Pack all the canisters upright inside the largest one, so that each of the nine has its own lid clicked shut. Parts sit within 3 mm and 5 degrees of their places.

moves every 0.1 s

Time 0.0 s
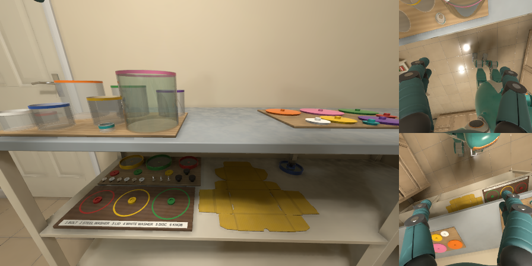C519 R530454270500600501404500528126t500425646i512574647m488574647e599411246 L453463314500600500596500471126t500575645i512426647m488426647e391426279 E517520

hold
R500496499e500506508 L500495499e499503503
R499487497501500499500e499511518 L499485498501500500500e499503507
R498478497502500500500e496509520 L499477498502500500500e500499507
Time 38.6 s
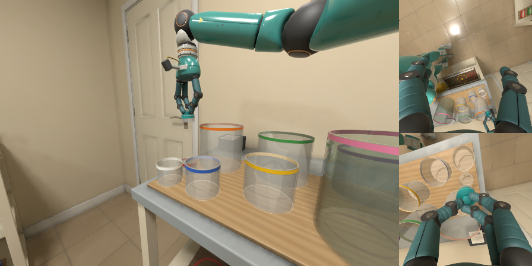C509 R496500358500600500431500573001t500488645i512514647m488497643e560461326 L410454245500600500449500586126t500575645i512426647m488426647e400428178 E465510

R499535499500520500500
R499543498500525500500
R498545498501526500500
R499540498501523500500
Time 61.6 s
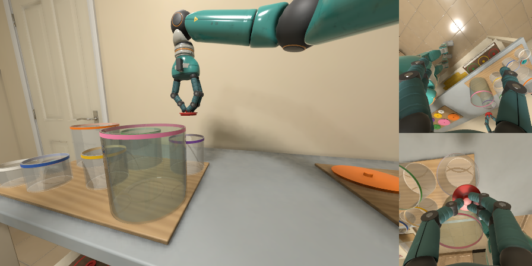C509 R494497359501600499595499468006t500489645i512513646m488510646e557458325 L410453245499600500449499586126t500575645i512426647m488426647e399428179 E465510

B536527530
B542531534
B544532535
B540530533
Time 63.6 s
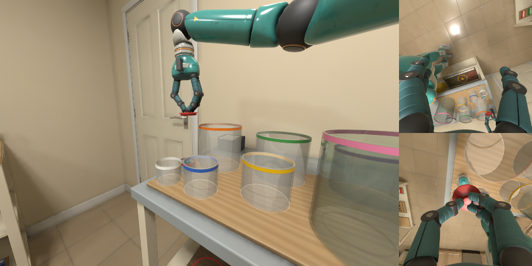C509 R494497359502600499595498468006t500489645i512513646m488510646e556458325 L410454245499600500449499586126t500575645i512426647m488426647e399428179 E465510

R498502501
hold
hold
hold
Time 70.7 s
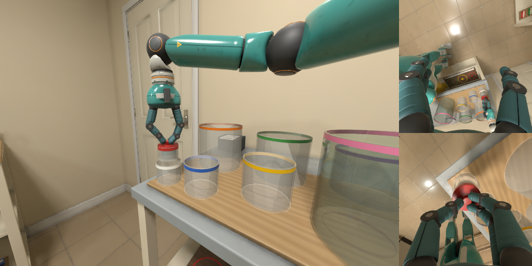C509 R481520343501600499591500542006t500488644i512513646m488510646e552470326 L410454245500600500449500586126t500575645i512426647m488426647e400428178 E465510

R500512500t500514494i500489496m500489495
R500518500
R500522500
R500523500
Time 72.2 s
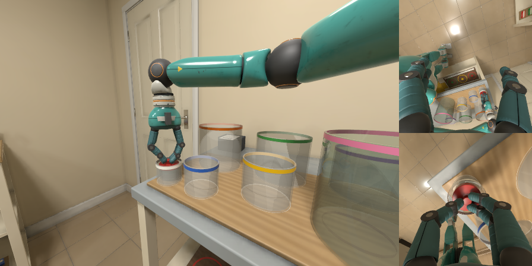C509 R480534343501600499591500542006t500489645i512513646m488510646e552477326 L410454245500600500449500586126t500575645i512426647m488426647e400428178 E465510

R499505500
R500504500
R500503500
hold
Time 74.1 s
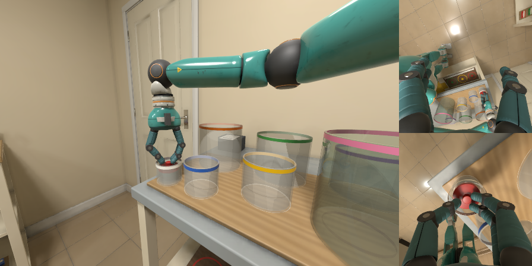C509 R480534343501600499591500542016t500483645i512518646m488514647e552477326 L410454245500600500449500586126t500575645i512426647m488426647e400428178 E465510

R500476500
R500471500t500500501m500502500
R500473500
R500480501t500499501
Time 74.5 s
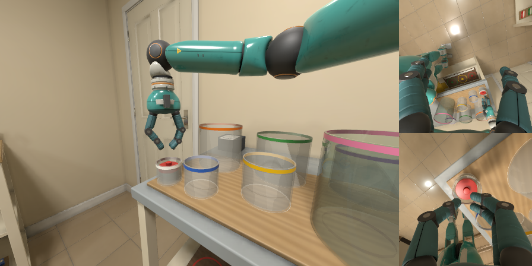C509 R480524343501600499591500542016t500483645i512517646m488516647e552472326 L410454245500600500449500586126t500575645i512426647m488426647e400428178 E465510

R500489501
hold
hold
hold
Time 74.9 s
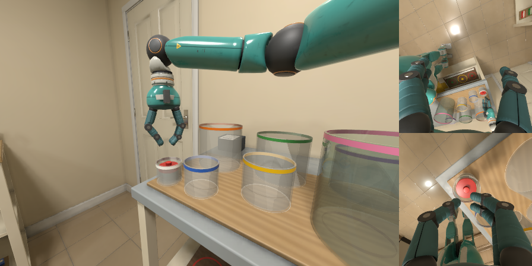C509 R480521343501600499591500542017t500482646i512517646m488516647e552471326 L410454245500600500449500586126t500575645i512426647m488426647e400428178 E465510

R507495501t500497500i500502501m500503500
R515488503
R525479507500501500500i500502500
R535473509500502500500
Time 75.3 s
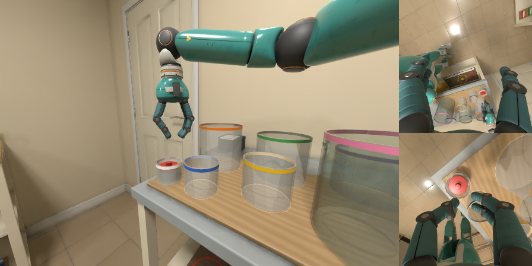C509 R486516345501600499591500542022t500480646i512518647m488519647e557468326 L410454245500600500449500586126t500575645i512426647m488426647e400428178 E465510

R545469510500502500500
R552469510500502500500
R558477509500502499500
R562487507500502499500e554488488
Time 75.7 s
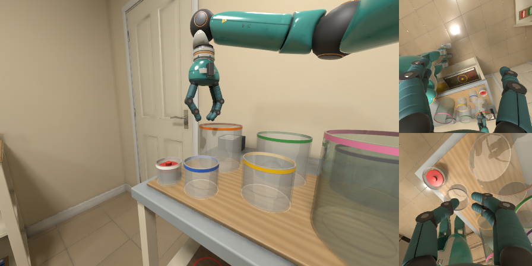C509 R512503349501600499592499539022t500480646i512519646m488519647e576462325 L410454245500600500449500586126t500575645i512426647m488426647e400428178 E465510

R564494503500503499500
R564494499
R564496495500502500500
R564496492500502500500
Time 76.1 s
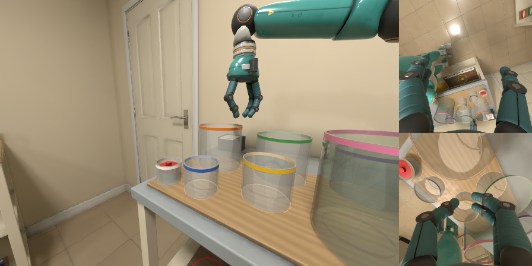C509 R539501348501600500594499535022t500480646i512519646m488519647e600458316 L410454245500600500449500586126t500575645i512426647m488426647e400428178 E465510

R563497488499502500500
R562497484499502499500
R561498480500502499500
R560498477500502500500
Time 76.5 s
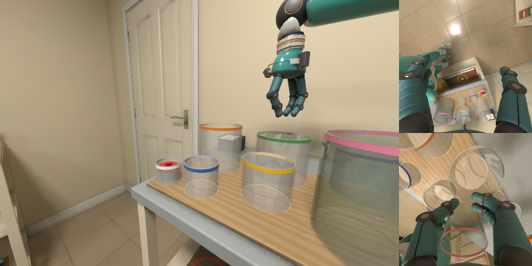C509 R566500341501600500594499533022t500480646i512519646m488519647e621450297 L410454245500600500449500586126t500575645i512426647m488426647e400428178 E465510

R558499475500502500500e531479444
R554499474500502500500
R545499476
R537499479499502499500
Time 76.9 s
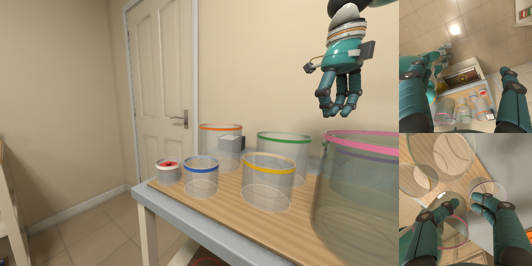C509 R587500331501600501595499531022t500480646i512519646m488519647e632442274 L410454245500600500449500586126t500575645i512426647m488426647e400428178 E465510

R525500485
R516500490
R508500496500500500500
hold
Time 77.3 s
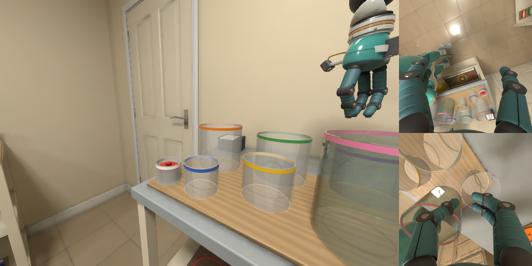C509 R594500327502600500596498529022t500480646i512519646m488519647e634440265 L410454245500600500449500586126t500575645i512426647m488426647e400428178 E465510

R500500500
hold
B499500499
B493496490
B483491475
B471485457
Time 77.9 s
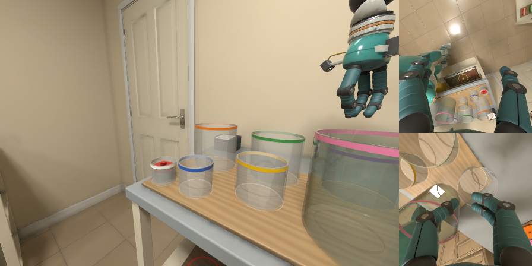C509 R594500327502600500596498529022t500479646i512519646m488519647e635440265 L409454245500600500449500586126t500575645i512426647m488426647e401428178 E465510

B461481444
B455479436
B453479434
B457481439
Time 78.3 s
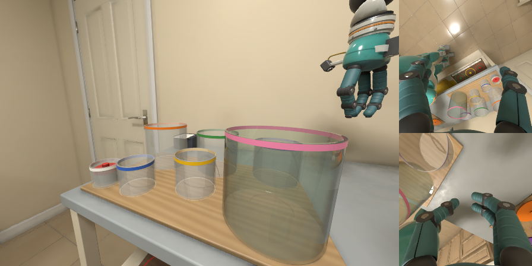C509 R594500327501600500596499529022t500479646i512519646m488519647e634440265 L410454245499600500449500586126t500575645i512426647m488426647e399428178 E465510

B465484449
B476488464
B488494482
B495496491
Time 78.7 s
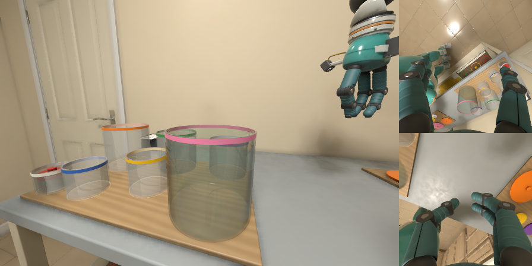C509 R594500327501600500596499529022t500479646i512519646m488519647e633440265 L410454245499600500449499586126t500575645i512426647m488426647e399428179 E465510

B493492485
B486484471
B478477458
B471472449
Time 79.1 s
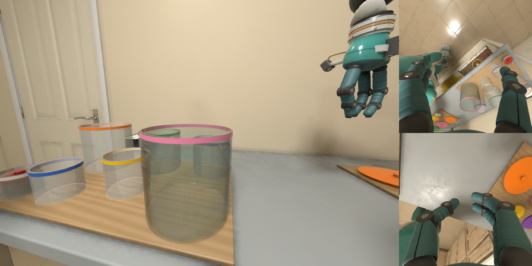C509 R594500327502600500596498529022t500479646i512519646m488519647e638440262 L409454245500600500449500586126t500575645i512426647m488426647e402428180 E465510

B468469443
B468469442
B471472446
B474475453
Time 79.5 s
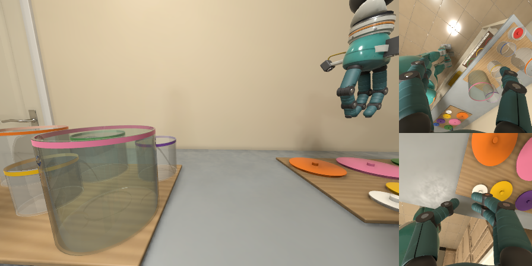C509 R594500327502600500596498529022t500479646i512519646m488519647e634440265 L410454245500600500449500586126t500575645i512426647m488426647e399428178 E465510

B481481465
B488488478
B496496491
hold
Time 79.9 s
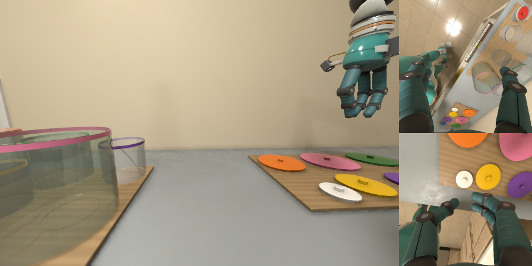C509 R594500327501600500596499529022t500479646i512519646m488519647e633440265 L410454245499600500449500586126t500575645i512426647m488426647e399428178 E465510

hold
hold
hold
hold
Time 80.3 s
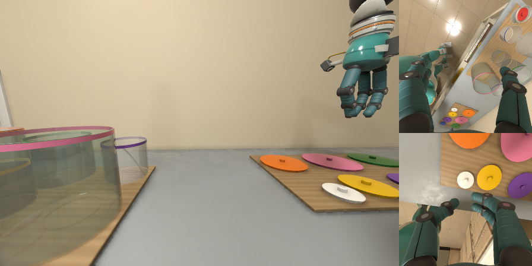C509 R594500327502600500596498529022t500479646i512519646m488519647e634440265 L410454245500600500449500586126t500575645i512426647m488426647e400428178 E465510

hold
hold
hold
hold
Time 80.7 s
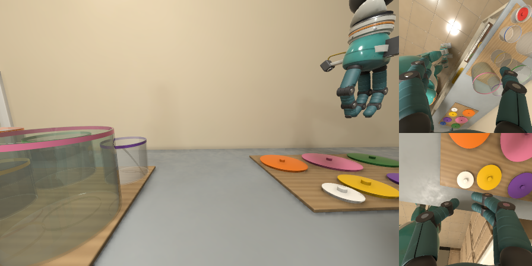C509 R594500327502600500596498529022t500479646i512519646m488519647e634440265 L410454245500600500449500586126t500575645i512426647m488426647e400428178 E465510

R500509500
R500521500
R500536499
R500548499
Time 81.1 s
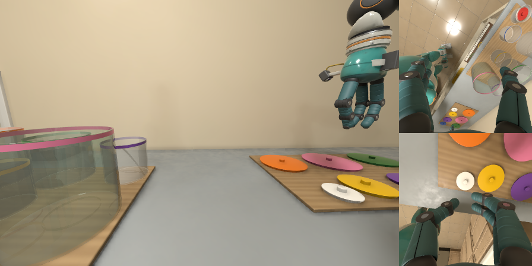C509 R594509327502600500596498529022t500479646i512519646m488519647e634440266 L410454245500600500449500586126t500575645i512426647m488426647e400428178 E465510

R500557500
R500560500
R500555499e497508519
R500544499e498509517
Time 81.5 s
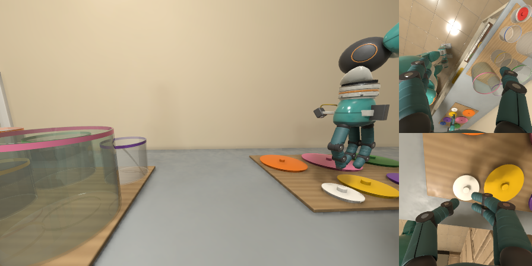C509 R593533327502600500596499529022t500479646i512519646m488519647e632442273 L410454245500600500449500586126t500575645i512426647m488426647e400428178 E465510

R500531499
R500519499
R500509500
hold
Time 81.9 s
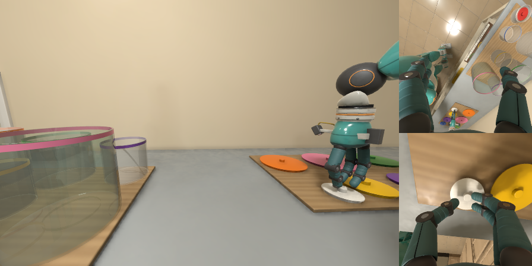C509 R593543327501600500596499529022t500479646i512519646m488519647e631444278 L410454245500600500449500586126t500575645i512426647m488426647e400428178 E465510

hold
R500500500
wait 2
R501501500
R501503500
R501504501
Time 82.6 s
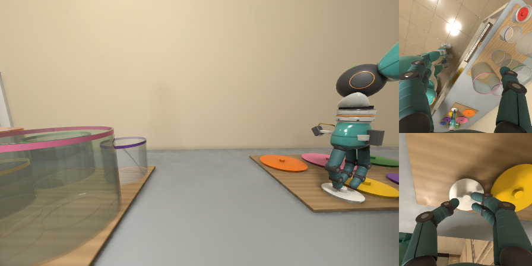C509 R594543327502600500596498529022t500479646i512519646m488519647e631444278 L410454245500600500449500586126t500575645i512426647m488426647e400428178 E465510

R501505501501500499500
R501506500
R500506499500500500500
R500505500
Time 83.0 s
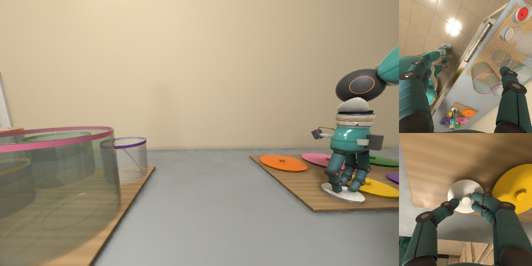C509 R594546327502600501596498529022t500480646i512519646m488519647e631444279 L410454245500600500449500586126t500575645i512426647m488426647e400428178 E465510

R500504501
R500503500
hold
hold
R501503501t500502500i500498500m500497500
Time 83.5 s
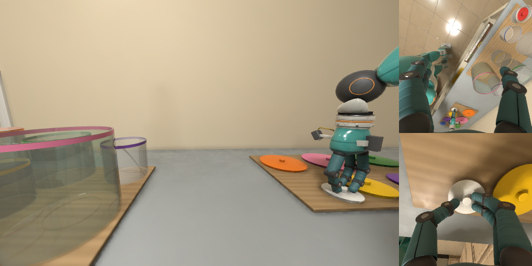C509 R594546327502600501596498529021t500481645i512519646m488519647e631445280 L410454245500600500449500586126t500575645i512426647m488426647e400428178 E465510

Rt500504500i500496500m500495500
Ri500496500m500495500
Rt500504500i500496500m500495500
Rt500504500i500501500m500495500
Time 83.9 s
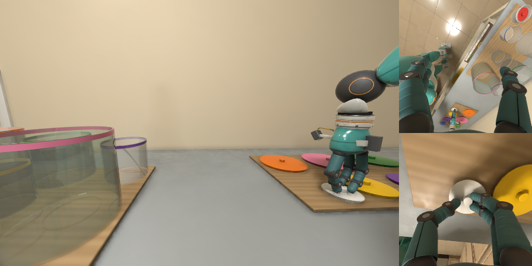C509 R593546327501600501596498529016t500482645i512516647m488515647e631445280 L410454245500600500449500586126t500575645i512426647m488426647e400428179 E465510

Ri500501500m500499500
Rt500504500i500501500
Rt500505500
hold
Rt500505500
Rt500506500
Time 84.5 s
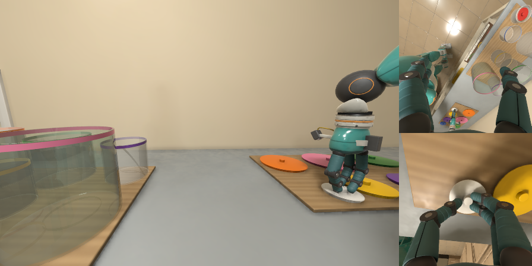C509 R593546327501600501596498529014t500485646i512517647m488515647e631445280 L410454245500600500449500586126t500575645i512426647m488426647e400428179 E465510

hold
Rt500501500i500498500m500497499
Rt500506497i500492497m500491497
Rt500512493i500486495m500486494
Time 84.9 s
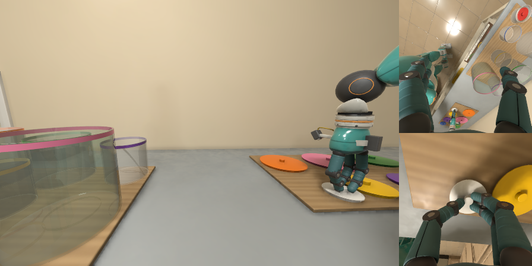C509 R594546327502600501596498529009t500490645i512517647m488515647e631445280 L410454245500600500449500586126t500575645i512426647m488426647e400428178 E465510

Rt500516491i500485494m500484493
Rt500515492m500485494
R500500499
R500497499
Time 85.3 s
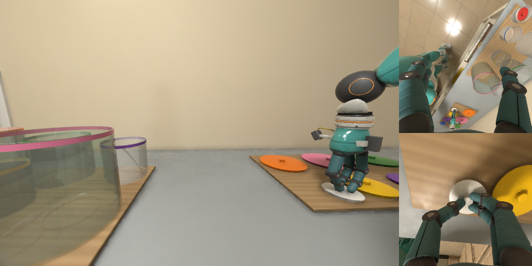C509 R594547327502600501596498529006t500491644i512515646m488512646e631445280 L410454245500600500449500586126t500575645i512426647m488426647e400428178 E465510

R498488502m500487495
R493479505
R480476513t500511495i500489496m500490496
R464476522t500509496i500490497m500491497
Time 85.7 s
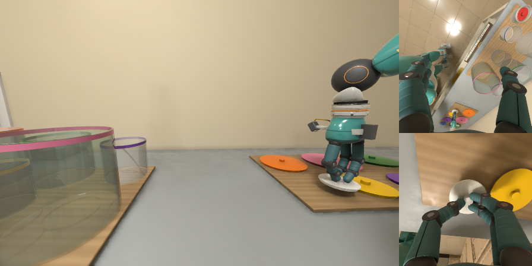C509 R590539330502600501596498529006t500491644i512515646m488512646e630444280 L410454245500600500449500586126t500575645i512426647m488426647e400428178 E465510

R451477528
R446478530
R442478528
R441479525
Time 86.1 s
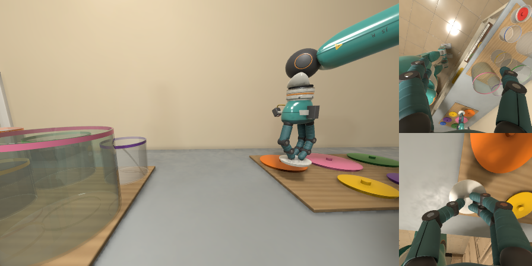C509 R568529341502600500596498529006t500490645i512515646m488512646e623452296 L410454245500600500449500586126t500575645i512426647m488426647e400428178 E465510

R440479522
R439480520e457512540
R438480516
R437479512
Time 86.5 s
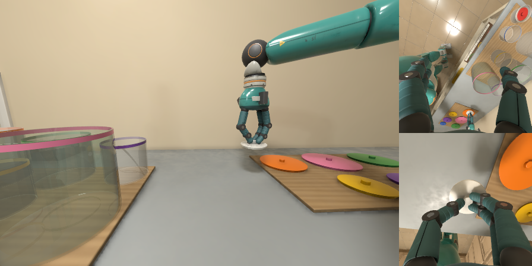C509 R541520350502600500596498529006t500490645i512515646m488512646e605458313 L410454245499600500449500586126t500575645i512426647m488426647e400428178 E465510

R437481508
R436480505
R437480501
R437479498
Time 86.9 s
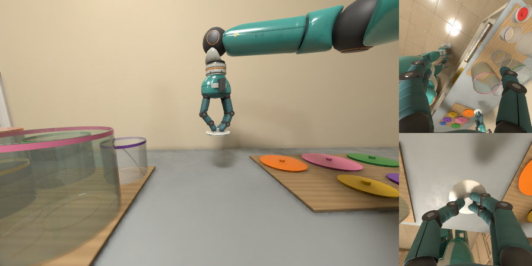C509 R514511352502600500596498529006t500490645i512515646m488512646e581460323 L410454245499600500449500586126t500575645i512426647m488426647e400428178 E465510

R437479495
R439479492
R447481491
R457484492501500500500
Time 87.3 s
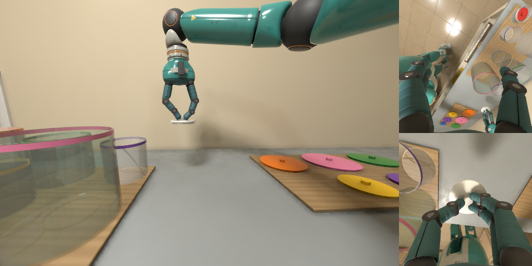C509 R488502349502600500596498529006t500490645i512515646m488512646e556458325 L410454245500600500449500586126t500575645i512426647m488426647e400428178 E465510

R469489494
R480492495
R490496498
hold
